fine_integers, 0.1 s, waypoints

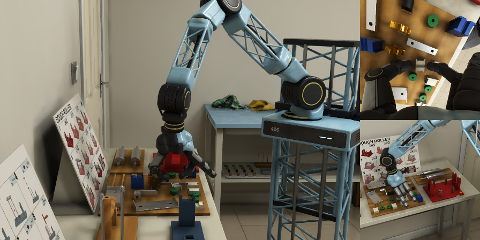R 695 -154 903, -15 -11 -98, -84 54 7, 30, tips 0 -28 158, 30 123 158, 0 26 160, -30 123 158. Base. Camera 1805 712 1404, -78 -59 -21, -61 79 2
69486,-15448,90338,14157,-25937,295,3040,0,-2803,15843,3034,12330,15833,0,2567,16010,-3034,12325,15837,0,0,0

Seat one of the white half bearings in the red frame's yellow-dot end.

69631,-15015,89727,13988,-26045,344,3012,0,-2767,15826,3034,12480,15691,0,2624,16005,-3034,12480,15691,-85,0,2
